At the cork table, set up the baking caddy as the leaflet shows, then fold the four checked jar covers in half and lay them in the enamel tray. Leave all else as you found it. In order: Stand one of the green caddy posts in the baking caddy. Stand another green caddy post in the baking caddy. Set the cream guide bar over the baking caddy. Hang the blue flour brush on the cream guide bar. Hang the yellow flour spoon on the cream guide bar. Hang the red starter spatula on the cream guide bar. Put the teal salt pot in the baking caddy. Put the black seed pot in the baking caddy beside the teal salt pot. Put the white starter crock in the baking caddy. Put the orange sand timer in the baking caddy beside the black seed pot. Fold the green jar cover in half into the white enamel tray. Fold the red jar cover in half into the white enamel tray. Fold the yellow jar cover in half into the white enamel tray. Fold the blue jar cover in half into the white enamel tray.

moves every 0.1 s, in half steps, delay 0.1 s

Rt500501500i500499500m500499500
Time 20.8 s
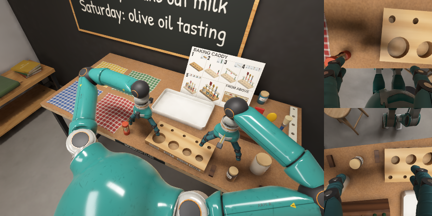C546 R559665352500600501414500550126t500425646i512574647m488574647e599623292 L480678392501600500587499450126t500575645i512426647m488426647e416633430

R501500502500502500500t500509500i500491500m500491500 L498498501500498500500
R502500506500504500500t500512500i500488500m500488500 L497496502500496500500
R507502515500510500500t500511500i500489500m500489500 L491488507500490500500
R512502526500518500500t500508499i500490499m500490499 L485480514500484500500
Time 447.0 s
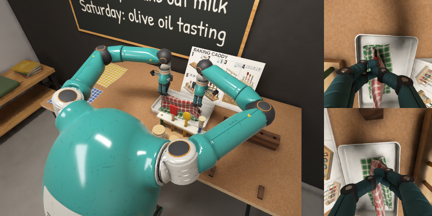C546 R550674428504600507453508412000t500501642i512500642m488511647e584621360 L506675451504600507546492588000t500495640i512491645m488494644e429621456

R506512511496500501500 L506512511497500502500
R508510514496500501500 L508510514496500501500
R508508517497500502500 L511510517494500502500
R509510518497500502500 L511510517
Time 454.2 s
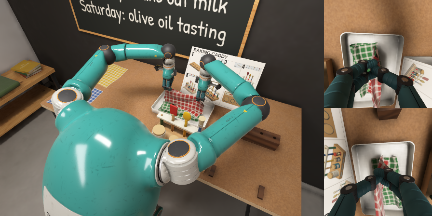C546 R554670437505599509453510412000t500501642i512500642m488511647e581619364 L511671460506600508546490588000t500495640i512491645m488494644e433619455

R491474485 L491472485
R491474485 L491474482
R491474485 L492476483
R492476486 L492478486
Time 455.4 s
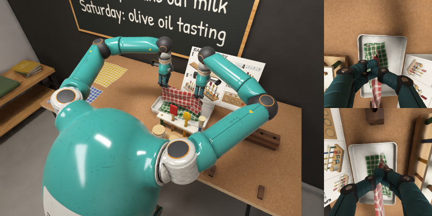C546 R549658428505599509453510412000t500501642i512500642m488511647e583613359 L506660452505599509547490588000t500495640i512491645m488494644e429611455

R500500500
hold
hold
hold
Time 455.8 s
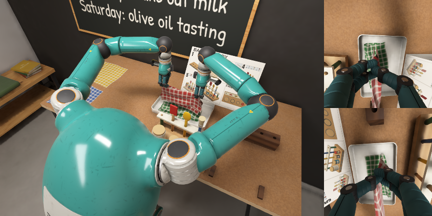C546 R549658428505599509453510412000t500501642i512500642m488511647e583613359 L506660452505599509547490588000t500495640i512491645m488494644e429611455

hold
hold
hold
hold
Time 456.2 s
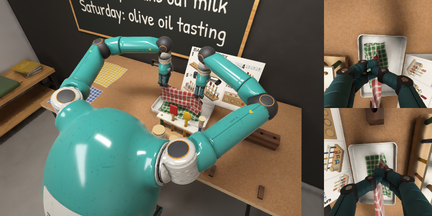C546 R549658428505600509453510412000t500501642i512500642m488511647e583613360 L506660452505599509547490588000t500495640i512491645m488494644e429611455

hold
hold
R500502500 L500502500
R500504500 L500504500
R500510500 L500510500
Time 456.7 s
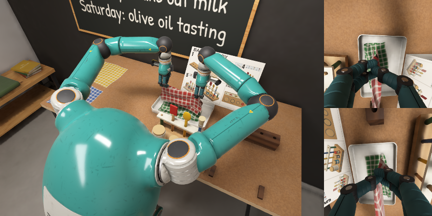C546 R549659428505600509453510412000t500501642i512500642m488511647e583613360 L506660452505599509547490588000t500495640i512491645m488494644e429611455

R500514500 L499514498
R500518500 L499518498
R500518500 L500520500
R500518500 L500520500
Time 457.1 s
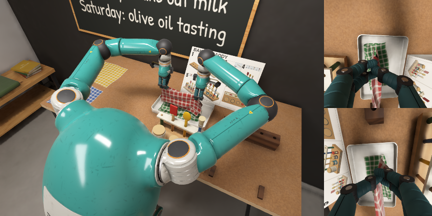C546 R549662428505600509453510412000t500501642i512500642m488511647e584615359 L506664452505599509547490588000t500495640i512491645m488494644e429613455

R500520500 L500520500
R500520500 L500520500
R500520500e500502500 L500520500
R500518500 L500520500
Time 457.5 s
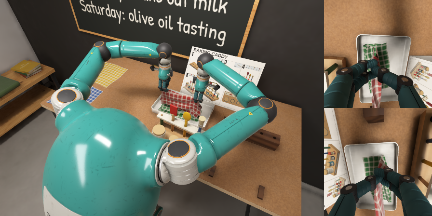C546 R549667428505600509453510412000t500501642i512500642m488511647e584616359 L506668452505599509547490588000t500495640i512491645m488494644e429615455

R500518500 L500518500
R500520500 L500520500
R501518502 L501518502
R501516502 L501518502
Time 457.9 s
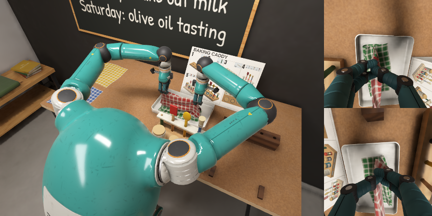C546 R550671428505600509453510412000t500501642i512500642m488511647e584618359 L506672452505599509547490588000t500495640i512491645m488494644e429618456

R501516502498500501500 L501516502498500501500
R501516502 L501516502
R501516502 L501514502497500500500
R501516502498500501500 L501514504
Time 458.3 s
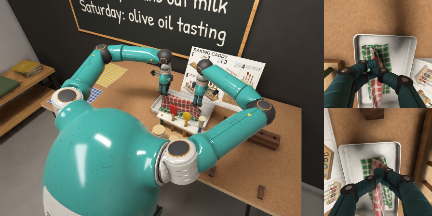C546 R550674429504600508453509412000t500501642i512500642m488511647e584620360 L507676452504600507547491588000t500495640i512491645m488494644e429620456

R501514504 L501514504498500501500
R502514506497500500500 L502516503498500501500
R502514506497500500500 L504516505498500501500
R505514506497500502500 L505514506498500501500
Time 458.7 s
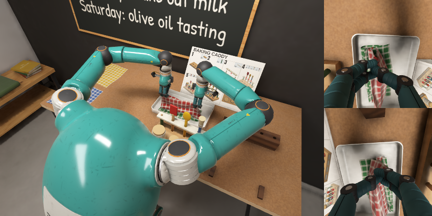C546 R550677430504600506453507412000t500501642i512500642m488511647e583622361 L507679453504600506547493588000t500495640i512491645m488494644e430621456

R505512506 L505512506498500501500
R503512508498500501500 L502514506497500502500
R503512508498500501500 L502514506
R505514509497500502500 L503514508497500500500
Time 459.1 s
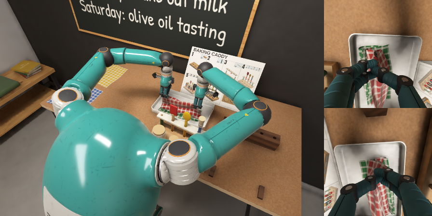C546 R551680431503600504453505412000t500501642i512500642m488511647e583623362 L508682454502600504547495588000t500495640i512491645m488494644e431623455

R506512508 L505512509497500500500
R507512509498500501500 L506512511497500502500
R507512512498500501500 L509512511
R506512511497500500500 L507512512498500501500
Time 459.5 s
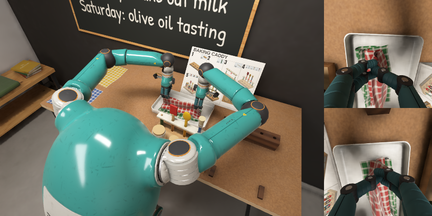C546 R553683434501600502453503412000t500501642i512500642m488511647e582625364 L509685456501600502547498588000t500495640i512491645m488494644e433625455

R506510511497500500500 L507512512498500501500
R506510511498500501500 L506510511498500501500
R505510509498500501500 L506508508498500501500
R503508508498500501500 L505506506
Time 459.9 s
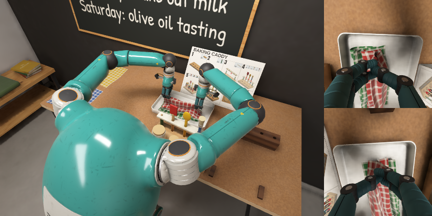C546 R554685436501600501453501412000t500501642i512500642m488511647e580626366 L510687459500600501547499588000t500495640i512491645m488494644e435626454

L502504503
hold
hold
hold
R501500502 L501500502
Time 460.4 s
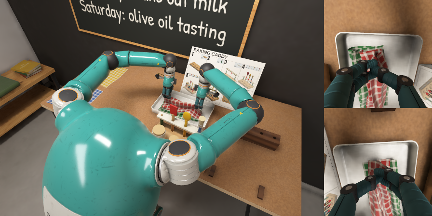C546 R554686436500600500453500412000t500501642i512500642m488511647e580627366 L511688459500600501547499588000t500495640i512491645m488494644e436627454

R502502503 L501502504
R504504505 L502504506
R506508508 L505506509
R506510511 L507508509
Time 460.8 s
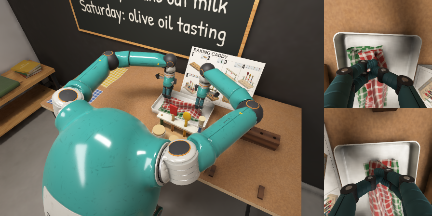C546 R555686437500600500453500412000t500501642i512500642m488511647e579627367 L511688460500600501547499588000t500495640i512491645m488494644e436627454

R507510512 L507510512
R507510512 L507510512
R507510512 L507510512
R507510512 L506510511
